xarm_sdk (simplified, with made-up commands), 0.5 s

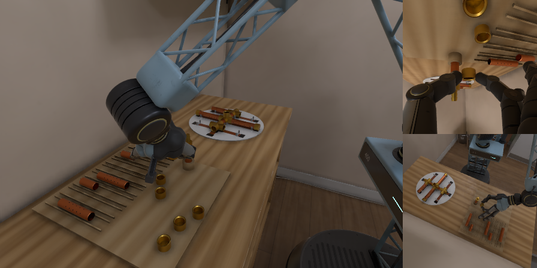R 731 143 95, 13 -68 -72, 99 10 9, 23, tips 0 -26 176, 30 104 172, 0 20 178, -30 102 173. Base. Camera 498 631 437, 25 -85 -47, -96 -29 1
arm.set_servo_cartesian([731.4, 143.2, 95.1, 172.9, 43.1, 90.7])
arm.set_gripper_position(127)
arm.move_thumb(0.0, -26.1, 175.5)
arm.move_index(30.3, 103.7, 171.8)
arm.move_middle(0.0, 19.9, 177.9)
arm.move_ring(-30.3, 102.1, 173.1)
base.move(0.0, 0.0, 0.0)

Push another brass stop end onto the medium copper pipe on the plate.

arm.set_servo_cartesian([740.8, 112.7, 171.4, 173.3, 34.8, 89.2])
arm.set_gripper_position(45)
arm.move_thumb(0.0, -18.8, 173.6)
arm.move_index(30.3, 94.8, 176.7)
arm.move_middle(0.0, 8.6, 174.0)
arm.move_ring(-30.3, 95.0, 176.4)
